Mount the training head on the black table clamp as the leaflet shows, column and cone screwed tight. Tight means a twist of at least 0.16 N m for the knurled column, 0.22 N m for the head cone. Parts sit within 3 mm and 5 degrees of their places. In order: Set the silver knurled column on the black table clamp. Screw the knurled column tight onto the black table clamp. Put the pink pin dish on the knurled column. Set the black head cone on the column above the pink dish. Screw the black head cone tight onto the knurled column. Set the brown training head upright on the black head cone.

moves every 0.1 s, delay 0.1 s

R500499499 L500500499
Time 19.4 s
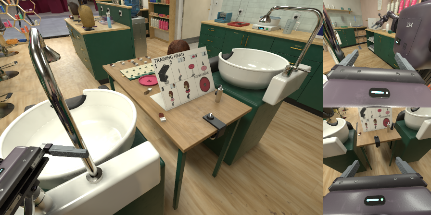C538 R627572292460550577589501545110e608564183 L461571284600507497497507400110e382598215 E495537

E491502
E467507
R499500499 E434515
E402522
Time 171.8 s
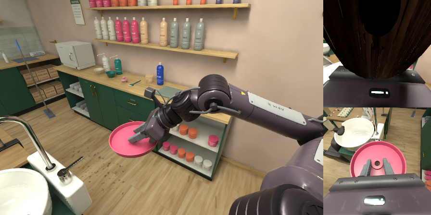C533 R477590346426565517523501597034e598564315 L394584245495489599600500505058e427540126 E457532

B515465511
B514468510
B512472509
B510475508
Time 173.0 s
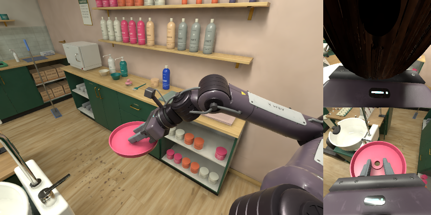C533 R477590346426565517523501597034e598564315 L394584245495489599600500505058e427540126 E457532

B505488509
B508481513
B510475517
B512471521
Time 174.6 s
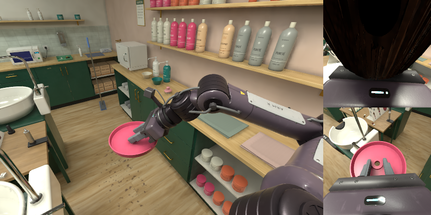C533 R476590347426565517523500597034e597564321 L394584246495489599600500505058e430540129 E457532

B530436547
B529436547
B528437546
B528439545
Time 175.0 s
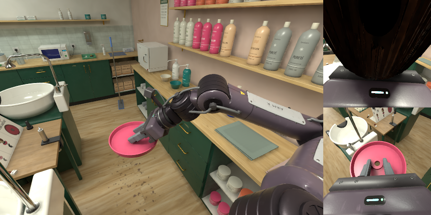C533 R476590347426565517523501597034e598564316 L394584246495489599600500505058e427540126 E457532

B527441544
B526443542
B524446540
B523449537
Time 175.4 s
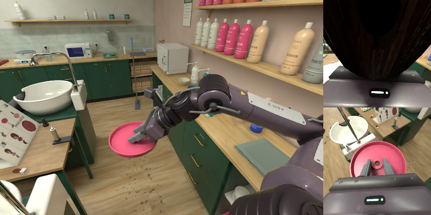C533 R476590347426565517523501597034e597564320 L394584246495489599600500505058e430540128 E457532

B521453534
B519457531
B517461528
B515466525
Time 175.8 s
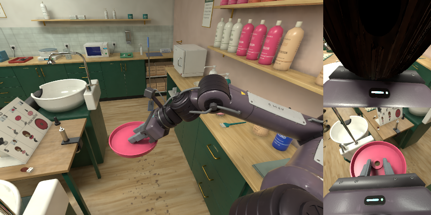C533 R477590346426565517523501597034e598564318 L394584245495489599600500505058e429540127 E457532

B512471522
B510477517
B507482513
B505487509
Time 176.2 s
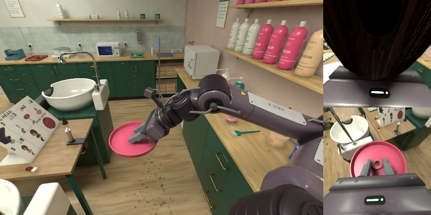C533 R477590346426565517523501597034e598564316 L394584245495489599600500505058e428540126 E457532

B503493505
hold
hold
hold
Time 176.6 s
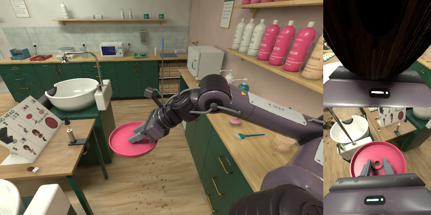C533 R477590346425565517523501597034e598564315 L394584245495489599600500505058e427540126 E457532

hold
hold
hold
B500499501
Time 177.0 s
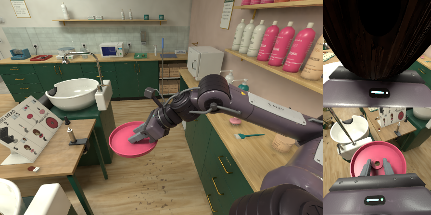C533 R477590347426565517523500597034e598564316 L394584246495489599600500505058e427540127 E457532

B502495504
B504488509
B507480515
B510474520
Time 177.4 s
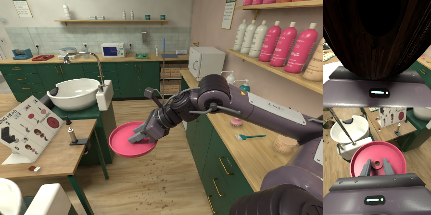C532 R477590347426565517523500597034e599564317 L395585246495489599600499505058e428540128 E457532

B512468525
B514463529
B516458533
B518453537
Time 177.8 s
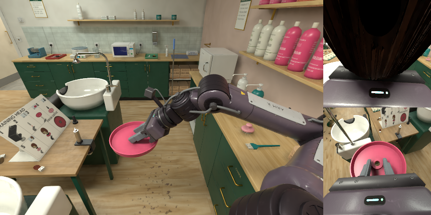C533 R477590347426565517523501597034e598564320 L394584246495489599600500505058e430540128 E457532

B519449540
B521445543
B523442546
B524439548
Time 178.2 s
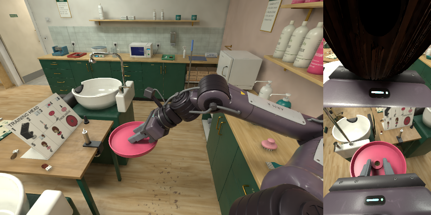C533 R477590347426565517523500597034e598564322 L394584246495489599600500505058e431540129 E457532

B524438549
B525437550
B525436550
B525436550
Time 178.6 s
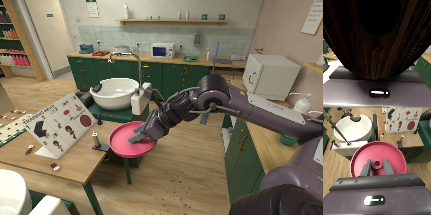C533 R476590347426565517523500597034e597564321 L394584246495489599600500505058e430540128 E457532

B525437549
B524440548
B523442546
B522444544
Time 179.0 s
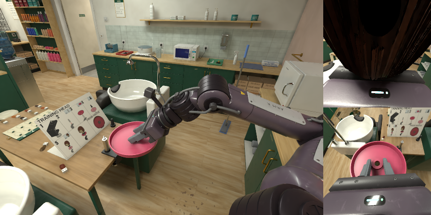C533 R476590347426565517523501597034e597564320 L394584246495489599600500505058e430540128 E457532

B520448541
B518452538
B516457534
B514462530
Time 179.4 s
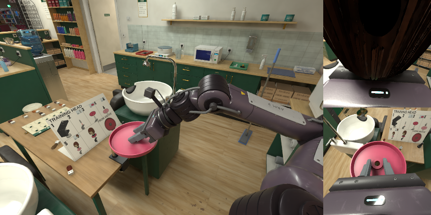C533 R477590346426565517523501597034e598564318 L394584245495489599600500505058e429540127 E457532

B512467526
B510473521
B507480516
B505486510
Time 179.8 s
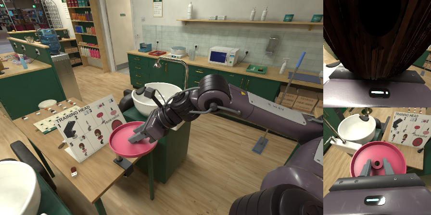C533 R476590346426565517523501597034e598564315 L394584245495490599600500505058e427540125 E457532

B502493505
B501496502
B503490503
B507479507
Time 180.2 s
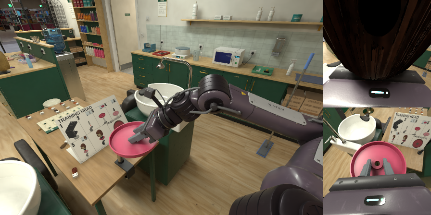C533 R477590346426565517522500597034e599564317 L394584245495489599600500505058e428540127 E457532

B511468510
B514459512
B517451514
B519446516
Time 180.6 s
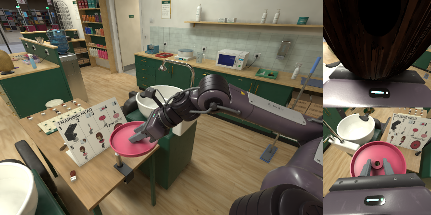C532 R477590348426565517523500597034e600564320 L395584247495489599600500505058e430540130 E457532

B519444517
B519443518
B519444518
B519447516
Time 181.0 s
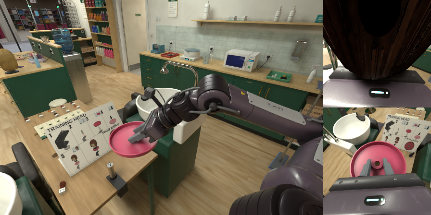C533 R477590347426565517523500597034e599564319 L394584246495489599600500505058e429540129 E457532

B517453514
B514459512
B511467510
B508477507
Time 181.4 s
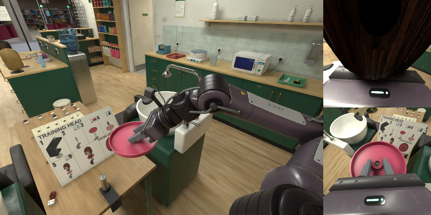C533 R476590346425565517523501597034e598564316 L394584245495490599600500505058e428540126 E457532

B504489504
B503495502
B509492501
B519482502
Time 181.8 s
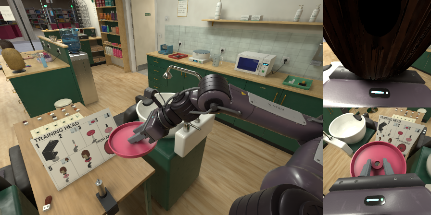C533 R476590346426565517522500597034e597564317 L394584245495489599600500505058e427540128 E457532

B529472503
B536464504
B542459505
B544457506
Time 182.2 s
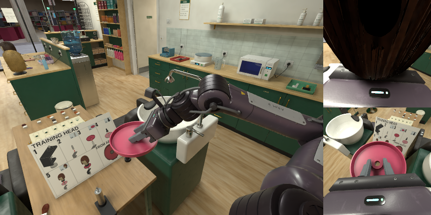C532 R477590348426565517523500597034e598564321 L395584247495489599600500505058e428540131 E457532

B542459505
B539463505
B533469504
B525476503
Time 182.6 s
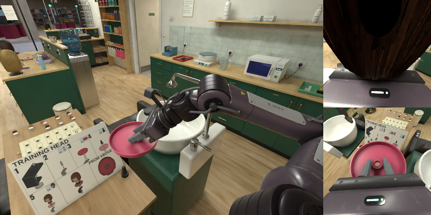C533 R477590346426565517523501597034e598564314 L395584245495490599600500505058e428540125 E457532

B516485502
hold
hold
hold
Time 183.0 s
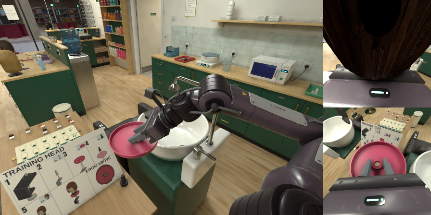C533 R477590345426565517522501597034e598564313 L395584244495490599600500505058e428539125 E457532

hold
hold
hold
hold
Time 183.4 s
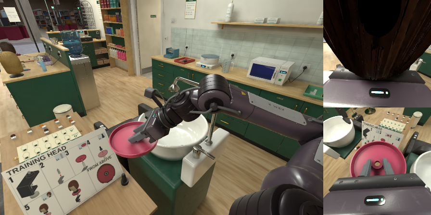C533 R477590347426565517523500597034e598564317 L394584246495489599600500505058e427540127 E457532

hold
hold
hold
E502501
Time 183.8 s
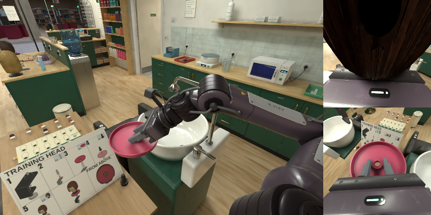C533 R477590346426565517523500597034e598564315 L395584245495489599600500505058e427540126 E457532

E519512
E548532
E581554
E605570
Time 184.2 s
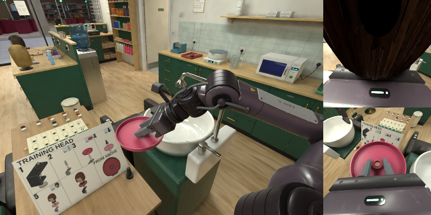C539 R497588350430565529539500592034e611561298 L399582264512489599599500488058e411538141 E467538

E613575
E602567
L501498499 E574548
hold
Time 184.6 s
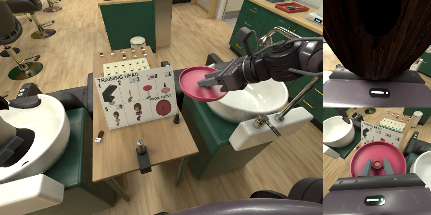C556 R550581342449565557575500566034e631555246 L424576307554489584584500446058e382532191 E492555

hold
hold
hold
hold
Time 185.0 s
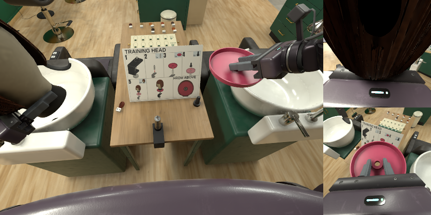C558 R557581339453565560579500562034e632555239 L429575313559489580581500441058e380531199 E496557

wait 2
R493503505500498500500
R484508511500496500500
R474514516500494500500
R465519518501493500500
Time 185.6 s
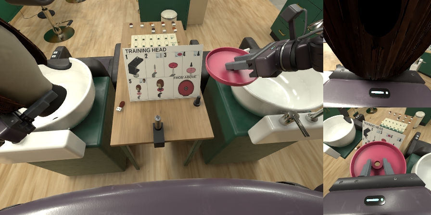C558 R552583343450565558576500565034e631551247 L429575313559489580581500441058e380531200 E496557

R458523514501492500500
R456525506500492501500
R456526496500492501500
R457527490501492500500
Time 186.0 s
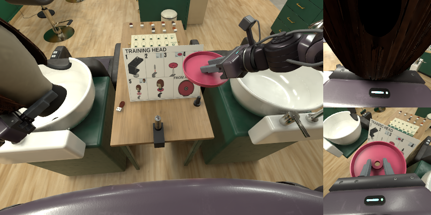C558 R533594348444565551568501574034e628548263 L429575312559489580581500441058e380531199 E496557

R458528485501493500500e487498531
R459529482500494500500
R461528481501495501500
R462530479500496501500
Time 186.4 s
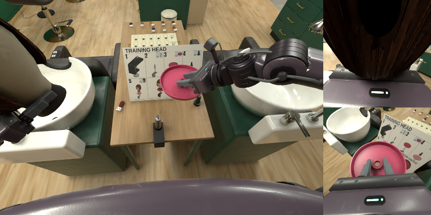C558 R514607342439565545560500580034e622548277 L429574312559489580581500441058e380530198 E496557

R465528479500496500500
R469526480
R474522481500498500500
R478518481
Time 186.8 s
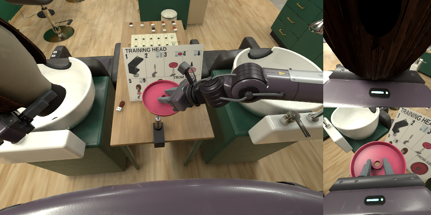C558 R499620334437565543556500583034e614553289 L429574312559489580581500441058e381531198 E496557

R477517475501499501500
R474518467
R474515460
R476511455e476515517
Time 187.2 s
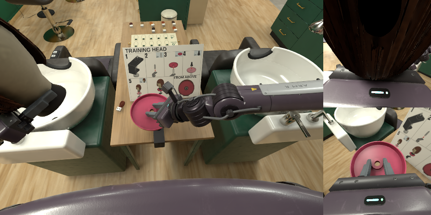C558 R487628322436564542555500584034e605561296 L429574312559489580581500441058e380530198 E496557

R480508454
R483505457
R488503466
R494501478
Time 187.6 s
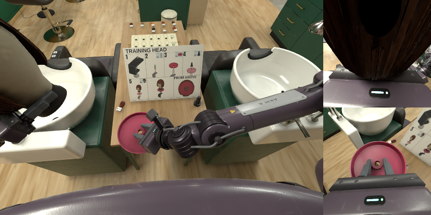C558 R478632302436564542555500583034e596569302 L430575312559489580581500441058e381531199 E496557

R498501488
hold
hold
hold
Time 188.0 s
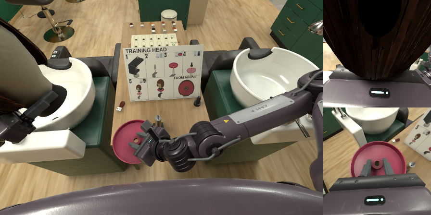C558 R477632300436564542555500584034e594570302 L430575312559489580581500441058e380531199 E496557

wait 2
R503499499
R504499499
R503499498
hold
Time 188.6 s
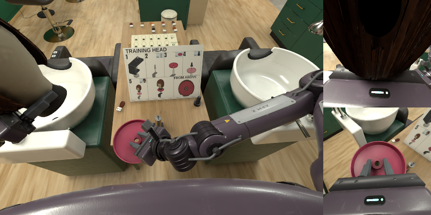C558 R478632300436564542555500584034e595570302 L429575312559489580581500441058e380531199 E496557

hold
R505502506
R510504516
R515506526
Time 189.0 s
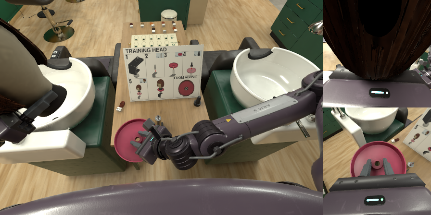C558 R479633303436564542555500584034e598568301 L430575312559489580581500441058e381531199 E496557

R518508533
R520510539
R521510541500500500500
R521510541e509489495
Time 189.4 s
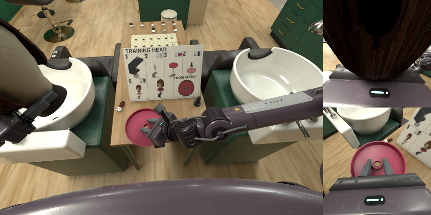C558 R488638322436564542555500584034e605565296 L429575312559489580581500441058e380531199 E496557

R520510539e505492497
R518510534
R515511528500500500500
R510514517
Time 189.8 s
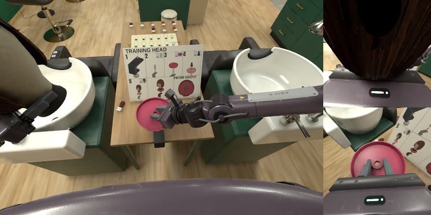C558 R495644337436564542555500584034e607563295 L429575312559489580581500441058e380531199 E496557

R505517507
R502518501
R501515499
R501508498
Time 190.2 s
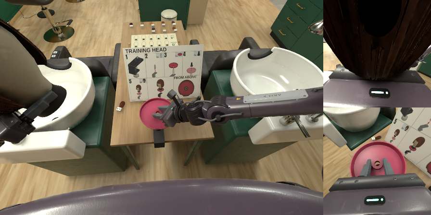C558 R496651338436565542555500584034e605566295 L429575312559489580581500441058e380531199 E496557

hold
hold
hold
R502501499
R502503499
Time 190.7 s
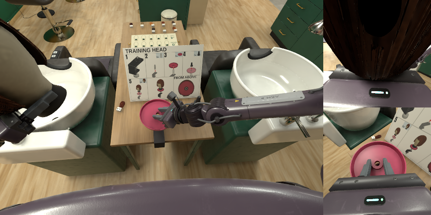C558 R496652338436565542555500584034e605567296 L429575312559489580581500441058e380531199 E496557

R501504498
R501504499
R502504499
R502504499
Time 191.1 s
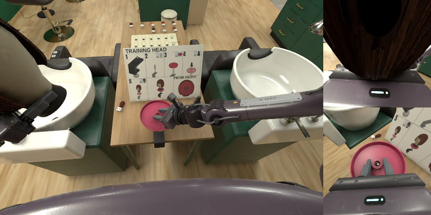C558 R496654338436565542555500584034e604568296 L429575312559489580581500441058e380531199 E496557

R501504499
R501504499
R502504499
R502504499
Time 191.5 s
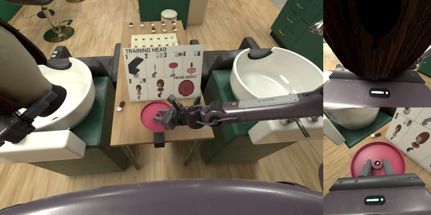C558 R496656338436565542555500584034e603569296 L429575312559489580581500441058e380531199 E496557

R501504499
R501504498
R501505497
R501505497
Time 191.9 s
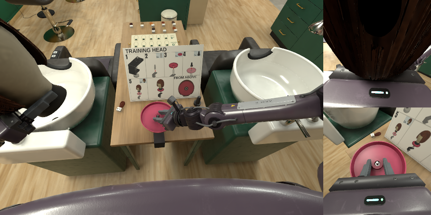C558 R496658338436564542555500584034e603571296 L429575312559489580581500441058e380531199 E496557

hold
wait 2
R502499498500500500514
hold
hold
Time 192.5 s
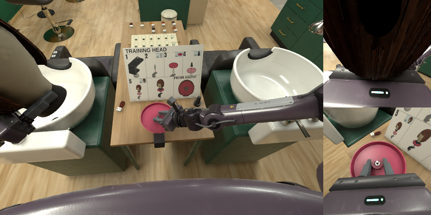C558 R496659338436564542555500584034e603571296 L429575312559489580581500441058e380531198 E496557

hold
R501499499
hold
R502496499500500500507
